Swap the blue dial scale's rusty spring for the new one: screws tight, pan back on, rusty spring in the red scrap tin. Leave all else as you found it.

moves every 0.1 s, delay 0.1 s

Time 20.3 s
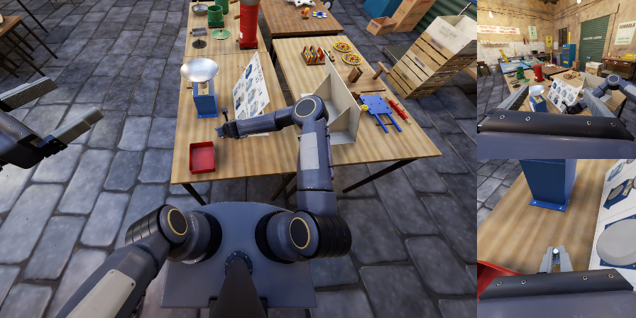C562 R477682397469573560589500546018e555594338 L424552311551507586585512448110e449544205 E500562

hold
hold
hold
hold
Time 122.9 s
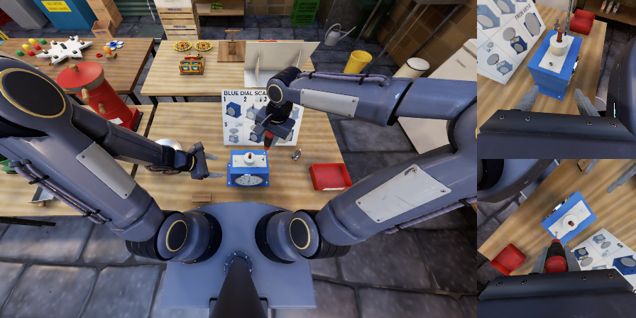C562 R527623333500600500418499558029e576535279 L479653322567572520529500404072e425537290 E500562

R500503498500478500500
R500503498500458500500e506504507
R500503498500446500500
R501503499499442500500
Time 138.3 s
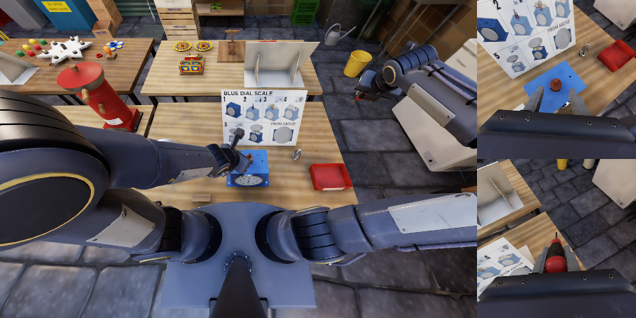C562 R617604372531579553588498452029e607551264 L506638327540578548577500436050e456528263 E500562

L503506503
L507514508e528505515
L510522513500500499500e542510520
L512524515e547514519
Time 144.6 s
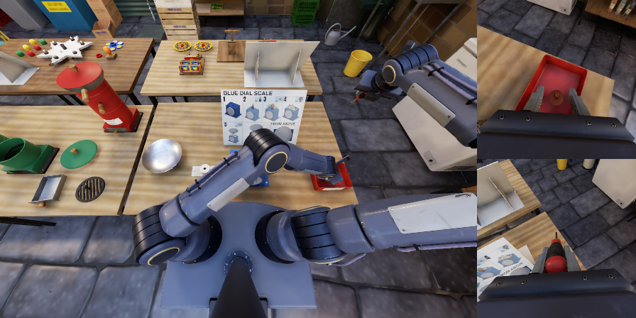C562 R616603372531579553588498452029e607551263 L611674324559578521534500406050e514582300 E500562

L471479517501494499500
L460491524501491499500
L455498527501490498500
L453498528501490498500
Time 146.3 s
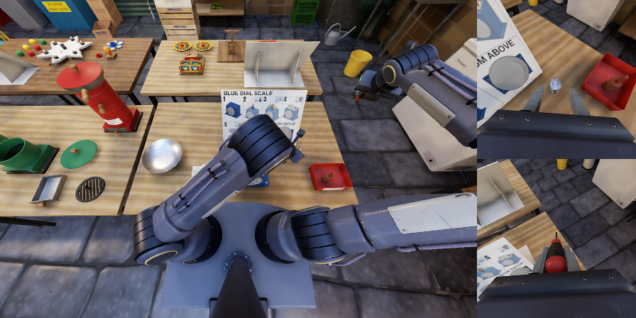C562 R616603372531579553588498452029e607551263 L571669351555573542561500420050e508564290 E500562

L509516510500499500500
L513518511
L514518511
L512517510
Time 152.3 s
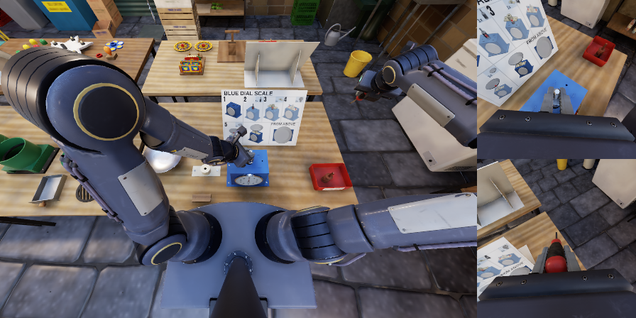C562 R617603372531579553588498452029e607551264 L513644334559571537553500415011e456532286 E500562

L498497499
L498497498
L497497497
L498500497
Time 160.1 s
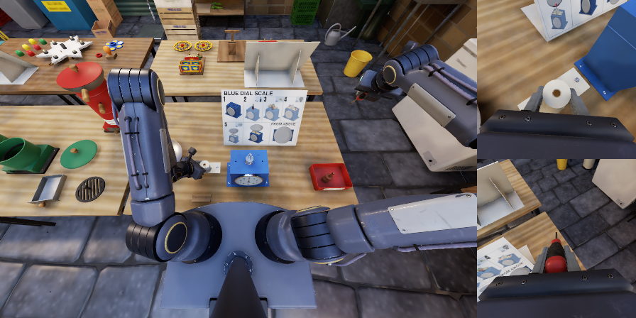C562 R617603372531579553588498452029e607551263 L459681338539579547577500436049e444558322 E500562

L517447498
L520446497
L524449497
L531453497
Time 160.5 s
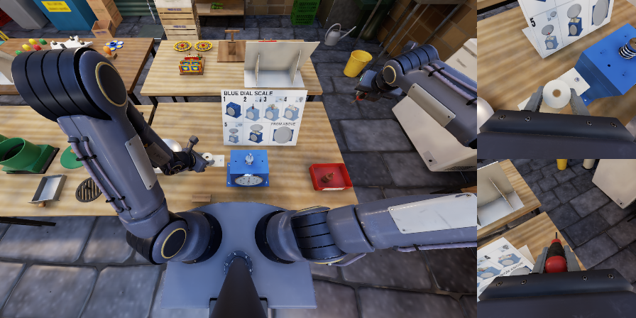C562 R617603372531579553588498452029e607551263 L466660338539579547577500436049e441537296 E500562

L537457497
L543464496
L547470496
L552476494
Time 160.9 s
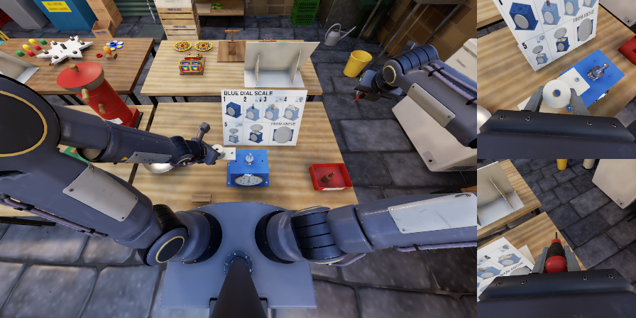C562 R617603372531579553588498452029e608551264 L483641337539579547577500436049e437529273 E500562

L552482494
L553486494
L551492495
L535510496500501499500
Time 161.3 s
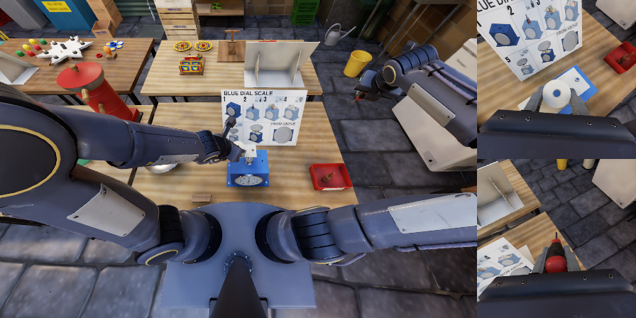C562 R617603372531579553588498452029e607551263 L505635334539579547577500436049e452528268 E500562

L516526498e555508505
L503529499e552510503
L500521498e538509501
L498511498e520506501
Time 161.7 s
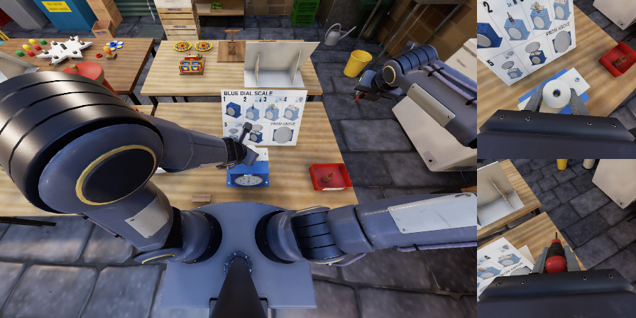C562 R616604372531579553588498452029e607551263 L512644334540579547576500435049e471531270 E500562

L498504498e509503501
L499501499e503501501
Le501501501
hold
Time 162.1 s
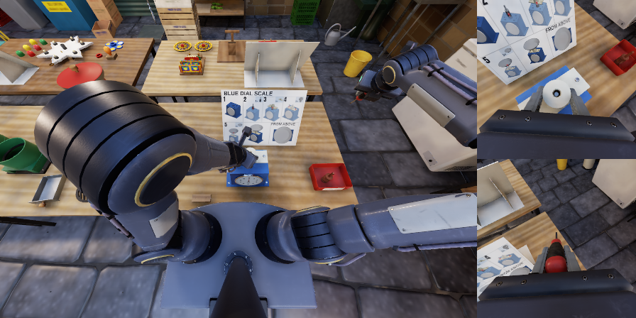C562 R616603372531579553588498452029e607551263 L512646334540579547576500436049e474532270 E500562

hold
L499503498
L498508498501500500500
L498510499
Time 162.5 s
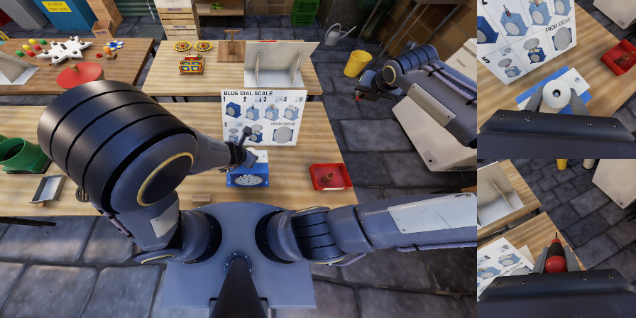C562 R616603372531579553588498452029e607551263 L512647334540579547576500436049e477533270 E500562

L498509499
L499505499
hold
L499499499
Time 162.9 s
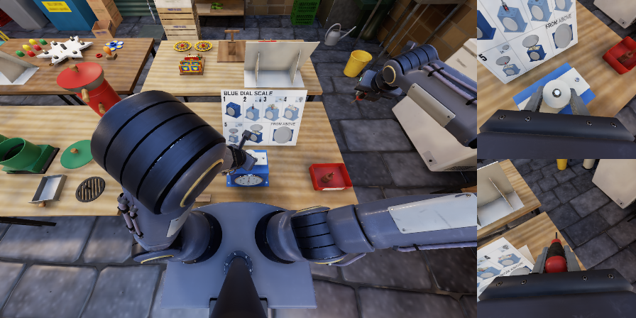C562 R616603372531579553588498452029e607551263 L512650334540578548576500436049e481535270 E500562

hold
L499500499
L499504499
L499509499
L499511499
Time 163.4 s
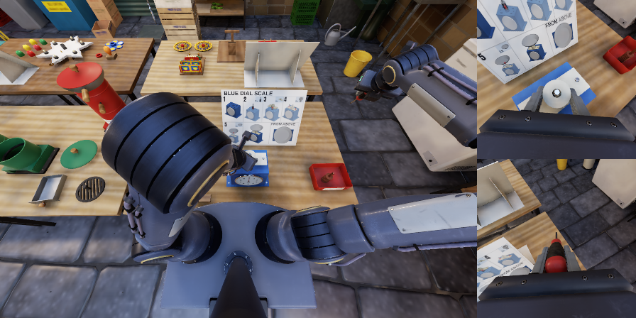C562 R616603372531579553588498452029e607551263 L512652334540578548576500436049e484536271 E500562

L498511499
L498507498503500500500
L499503498505500500500
L500500497505500500500e519510486
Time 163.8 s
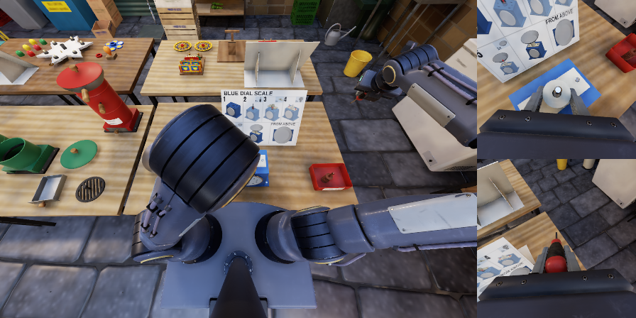C562 R616603372531579553588498452029e607551263 L512656334540577550576503436049e492541269 E500562

L499500497502500500500e511506491
L499501497497500500500e498499503
L499502497494500500500e487494513
L499502498
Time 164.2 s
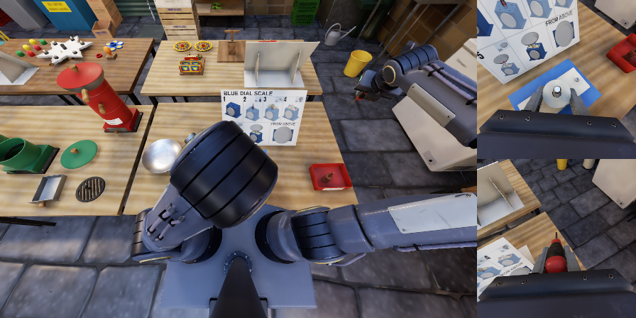C562 R616604372531579553588498452029e607551263 L512656334540578549577502436049e493541269 E500562

L499502499
hold
hold
hold
L499502499499500500523
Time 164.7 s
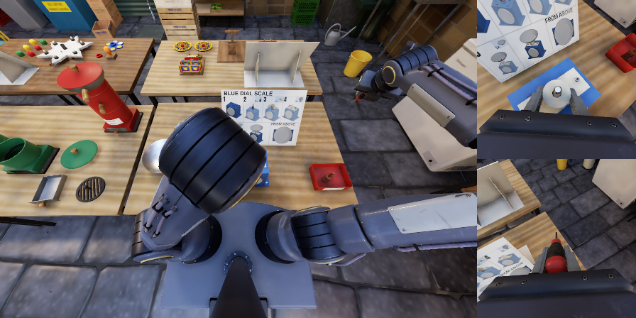C562 R616604372531579553588498452029e607551263 L512657334540578548577500436049e492541271 E500562

hold
hold
hold
hold
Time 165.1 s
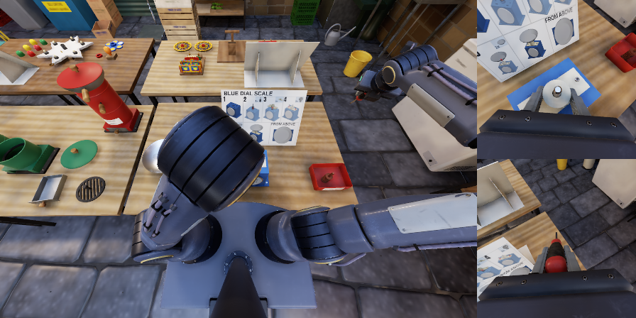C562 R616604372531579553588498452029e607551264 L512657334540579547576500436065e492541272 E500562

L499499499
hold
hold
L497496497
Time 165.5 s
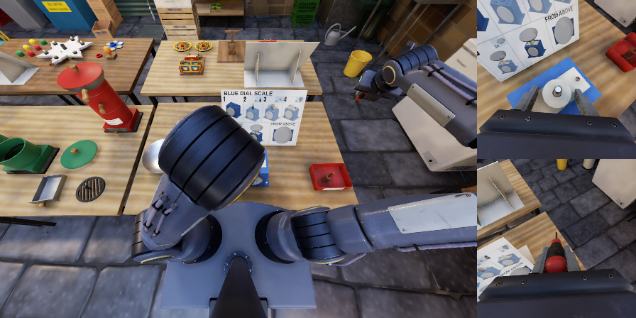C562 R616604372531579553588498452029e607551263 L512657334540579547577500436072e491541272 E500562

L494489493
R494499497499498499500 L488481487501501500500
R487499493496495497500 L482473482501502500500
R476500488492490495500e497498500 L475477482501506499500
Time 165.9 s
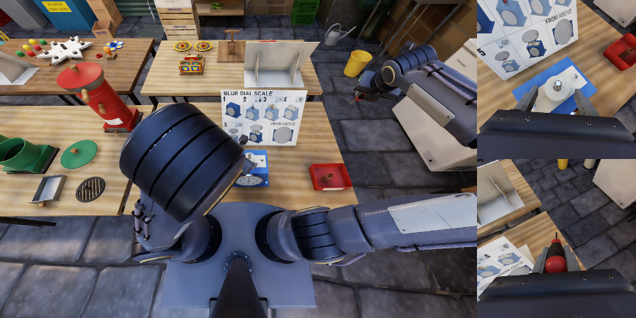C562 R614604371531580552589495455029e606550263 L507650329540578547576500435072e481534266 E500562

R464501484489486495500e496497500 L469489486501512498500
R456503481487484495500e494495501 L466501491501517498500
R453503479486483496500e493494502 L468507494501518497500
R450503477486482497500e494495504 L469509494502519497500
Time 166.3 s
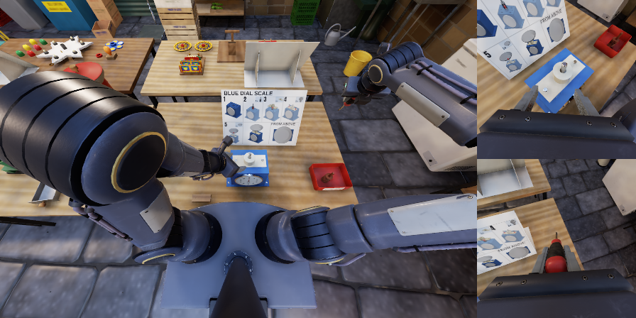C562 R599605364526586544596483477029e604548263 L495648325552576539561499420072e464531275 E500562

R448503476486482497500e495497507 L468509494502519497500
R449503476486482497500 L469508494502518498500
R448503476486481498500 L471508495501516498500
R449502477487481500500 L478507495501513498500
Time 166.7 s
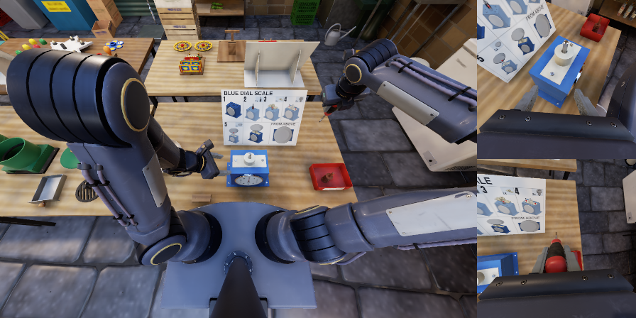C562 R578606355520593532597477507029e602547267 L483652323563573526538500408072e456534289 E500562

R449503476487481500500 L485504496500509499500
R448503475487480501500 L490502497500506499500
R448503476488480501500 L494501498
R448503476489480502500
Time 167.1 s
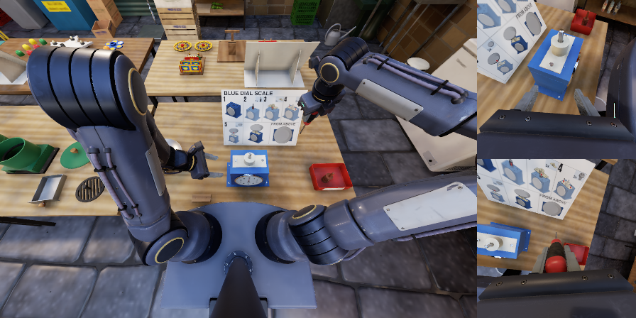C562 R557608346512597520591482537029e601548275 L478653323567572520529500404072e454536294 E500562

R448503476489480502500
R450503477489480503500e495511536
R449503477490480504500e492513539
R455508479491480504500
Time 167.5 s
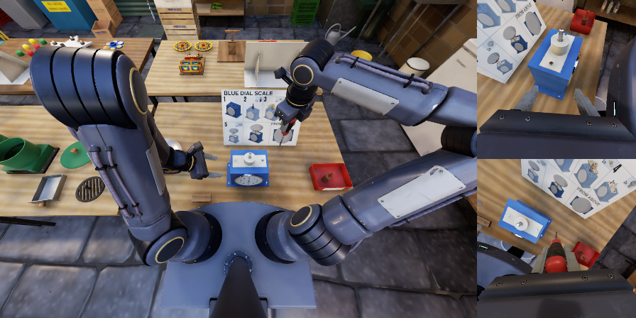C562 R536609337504600507577492563029e598552289 L478653322567572520529500404072e454536294 E500562

R465516483493480503500
R479521489496483502500
R490519495498488502500
R498513498500494501500
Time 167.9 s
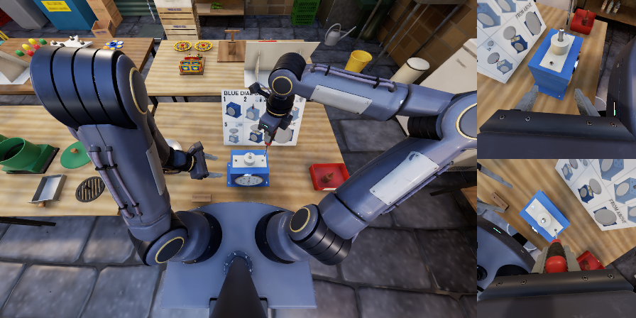C562 R526616332501600501561499579029e597556298 L478653322567572520529500404072e454536294 E500562

R501507499
R500502499500499500500
hold
hold
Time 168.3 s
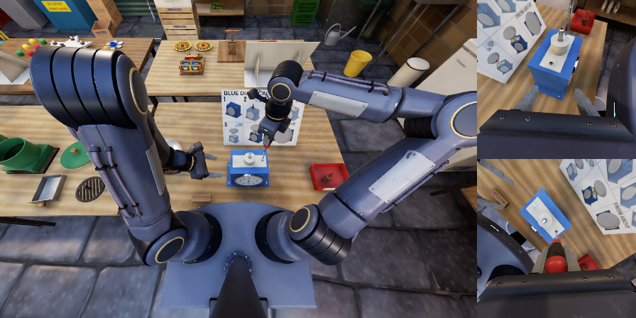C562 R526619333500600500558500582029e597558300 L478653322567572520529500404072e454536294 E500562

hold
hold
hold
R501499499
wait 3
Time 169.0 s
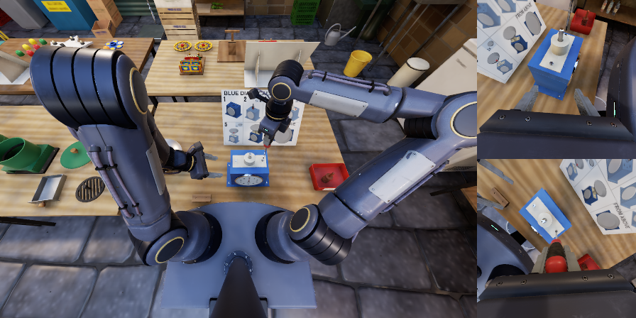C562 R526619333500600500558500582029e597558300 L478653322567572520529500404072e454536294 E500562

R500502498
R500505498
R500506498
R500505499
R500504499
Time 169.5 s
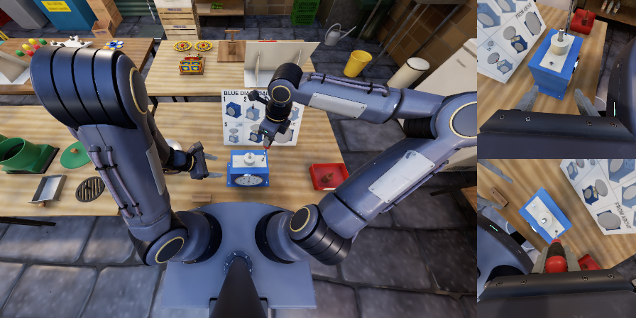C562 R527621332500600500558500582029e598559300 L478653322567572520529500404072e454536294 E500562

R500504499
R500504499
R499504499500504500500
R500504499500522499500
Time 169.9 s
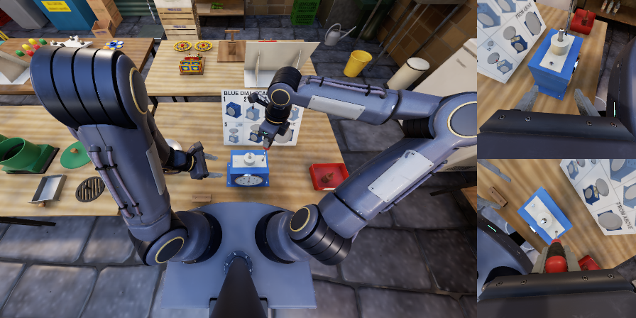C562 R527623332500600500558500582029e598559301 L478653322567572520529500404072e454536294 E500562

R500504499500542499500
R500504499500552500500
R500503498500556500500e489482487
R500503498500556499500
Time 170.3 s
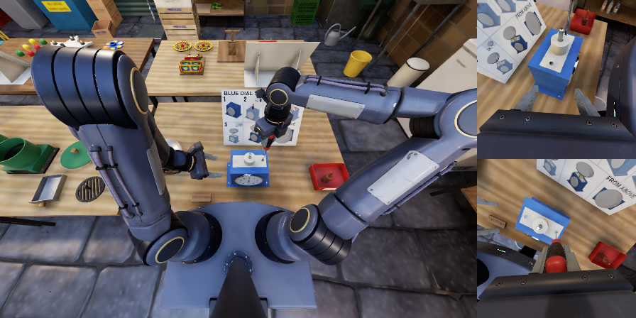C562 R526623333500600500593500536029e594552296 L478653323567572520529500404072e454536295 E500562

R500503498500555499500
R501503498500556500500
R501503498500555500500
R501503498499555500500
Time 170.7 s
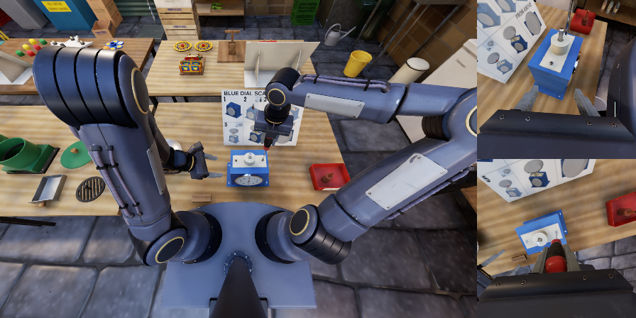C562 R526623333501600500595500468029e590546291 L478654323567572520529500404072e454536295 E500562

R500503498499555500500e491493495
R500503498499556500500
R500503498499556500500
R500503498499555500500
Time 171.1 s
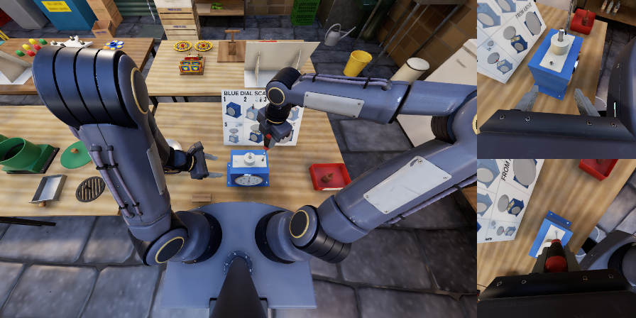C562 R526623333500600500535500406029e585541286 L478653323567572520529500404072e454536295 E500562

R500503498499555500500
R500503498499555500500
R500503498499551500500
R500503498499534500500
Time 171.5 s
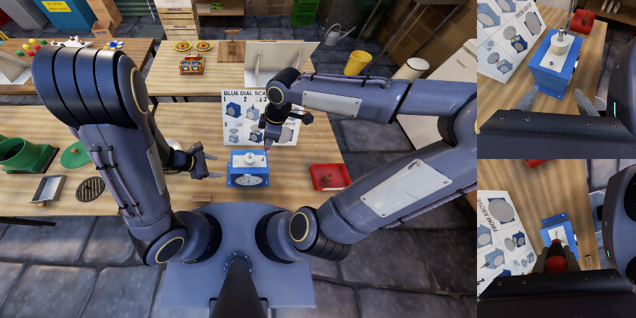C562 R527623333500600500460500408029e581538283 L478653323567572520529500404072e454536295 E500562

hold
hold
hold
hold
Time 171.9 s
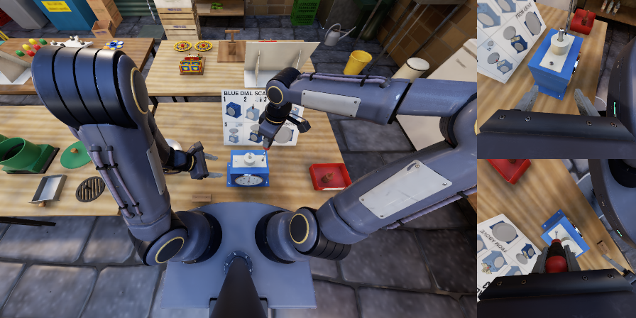C562 R527623333500600500442500418029e581538283 L478653323567572520529500404072e454536295 E500562

R500498498
R500494498500497500500
R500493498500479500500
R500496498500458500500e507505506
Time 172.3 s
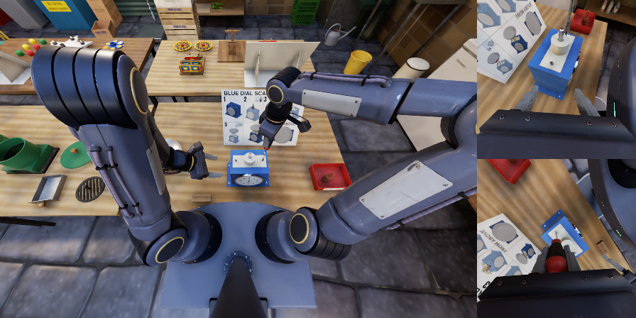C562 R527622332500600499443499418029e581538282 L478653322567572520529500404072e454536294 E500562

R500499499500447500500e509508509
R500500499500445500500
R500499499500445500500
R500499499500446500500
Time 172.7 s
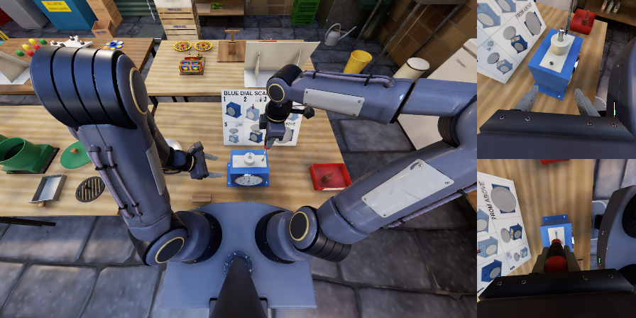C562 R527621332500600499507499400029e584540284 L478653322567572520529500404072e454536294 E500562

R500500499500445500500
R500500499501445500500e511511511
R500500499500446500500
R500500499500445500500
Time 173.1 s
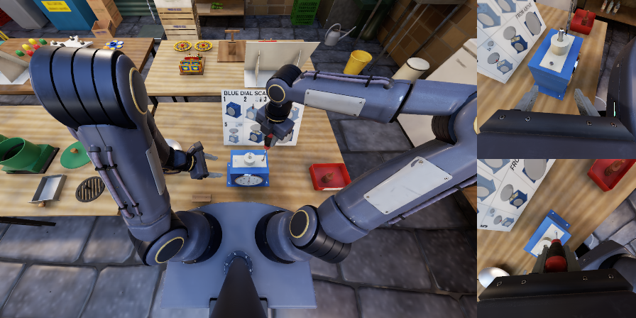C562 R527621332501600500581499441029e589545289 L478653322567572520529500404072e454536294 E500562

R500500499500444500500
R499499499500446500500
R499499499500445500500e513519516
R499499499500445500500
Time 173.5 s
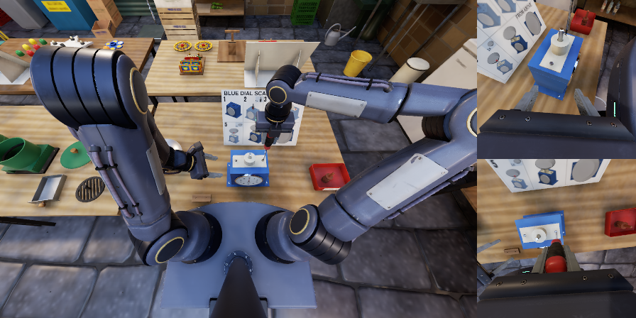C562 R527621333501600500599499516029e593551295 L478653322567572520529500404072e454536294 E500562

R500500499500445500500
R500500499500448500500
R500502499500467500500
R500503498
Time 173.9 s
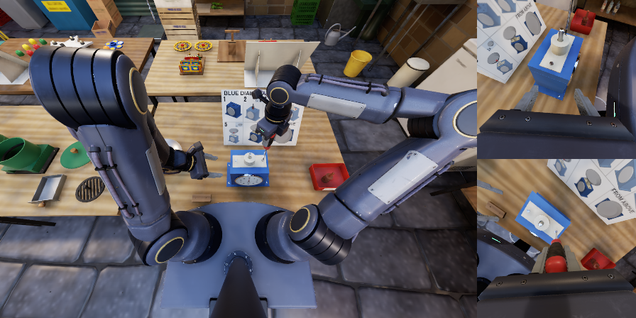C562 R527622333501600501567499574029e597557299 L478653322567572520529500404072e454536294 E500562

R499504499500498500500
R500504499500504500500
R500503499500523500500
R500503499500545500500
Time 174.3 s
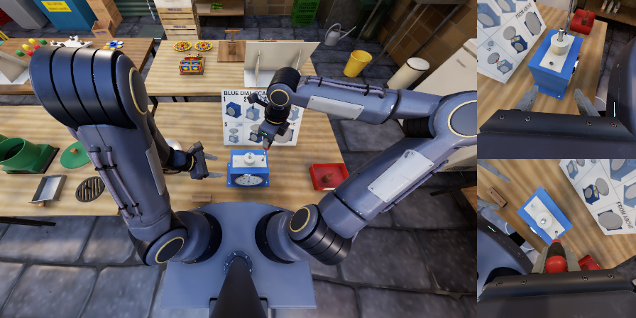C562 R527623333500600500562500579029e597557299 L478653322567572520529500404072e454536294 E500562

R500503499500557500500e489481487
R500503499500560500500
R500503498500560500500
R500503498500560499500
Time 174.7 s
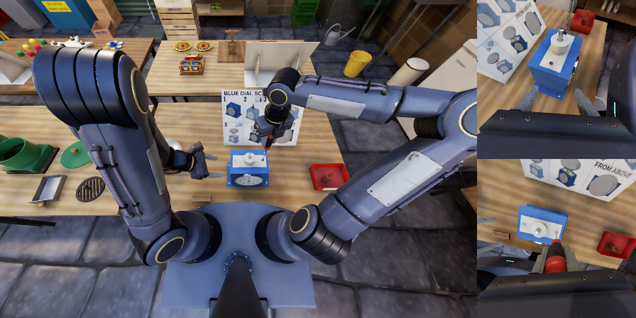C562 R526623333500600500599500512029e592549293 L478654323567572520529500404072e454536295 E500562

R500503498500559499500
R501503499499559500500
R501503499499560500500e490490491
R500503498500560500500
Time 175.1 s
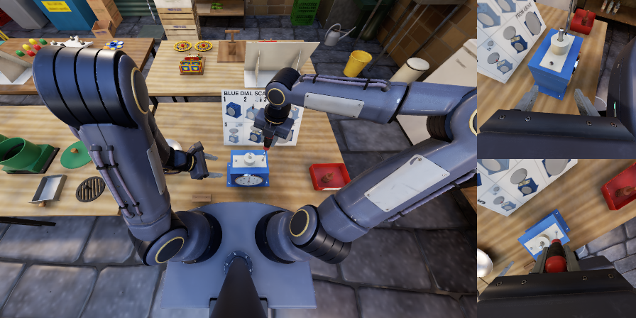C562 R527623333500600500576500434029e587543288 L478654323567572520529500404072e454536295 E500562

R500503498500560499500
R500503498500560500500
R501503498499560500500
R500503498499559500500e494496496
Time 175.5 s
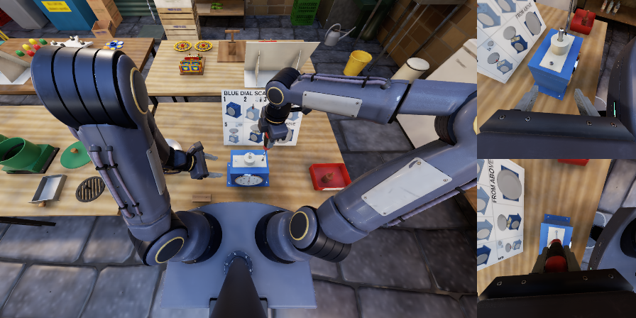C562 R527623333500600500502500400029e583539284 L478653323567572520529500404072e454536295 E500562

R500503498499560500500
R500503498499559500500
R500503498500559500500
R500503498500560500500
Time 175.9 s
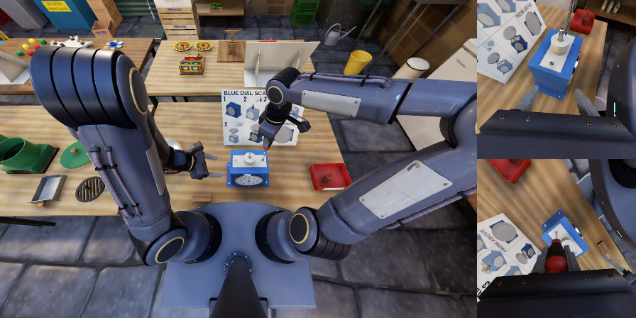C562 R526623333500600500427500432029e580537282 L478653323567572520529500404072e454536294 E500562

R500503498500560501500
R500503499499559501500
R500503499499559501500
R500503499500561500500
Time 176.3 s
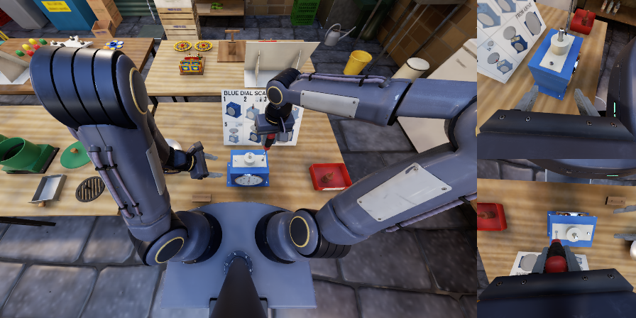C562 R527623333500600500400500498029e577536280 L478653323567572520529500404072e454536294 E500562

R500503498500560500500e497498499
R500503498500560500500
R500503499500561501500
R500503499500560500500
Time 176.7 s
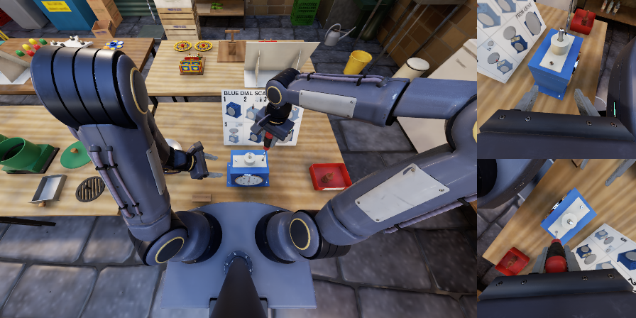C562 R527623333500600500439500579029e575534279 L478653323567572520529500404072e454536295 E500562

R500503499500561500500
R500503498500560500500
R501503498501559500500
R501503498501557500500
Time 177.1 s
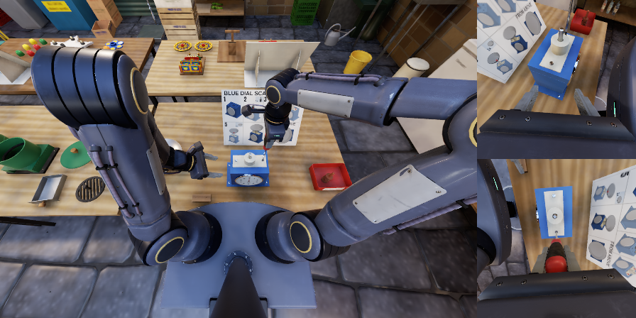C562 R527623333500600500508500600029e573534278 L478653323567572520529500404072e454536295 E500562

R501503499500537500500
hold
hold
R500503499500501500500
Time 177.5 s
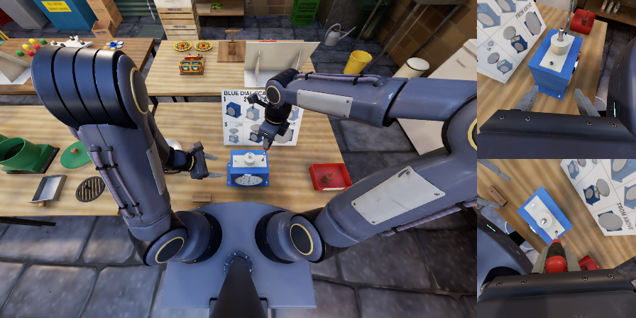C562 R527623333500600500557500582029e572533277 L478653323567572520529500404072e454536295 E500562

R500502499
R500498499
R500494498500497500500
R500493498501478500500
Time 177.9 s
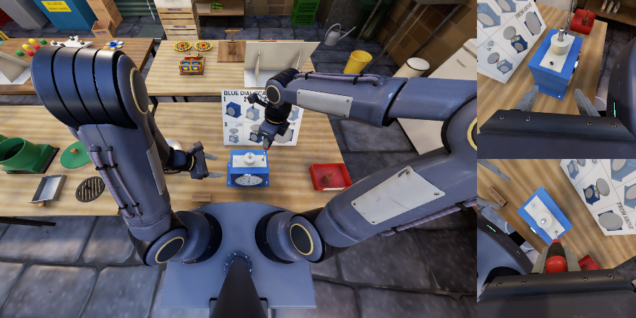C562 R527623333500600500558500582029e572533277 L478653323567572520529500404072e454536294 E500562

R500496499501456500500
R500499499500443500500
R500500499500442500500e507503506
R500499499500442500500
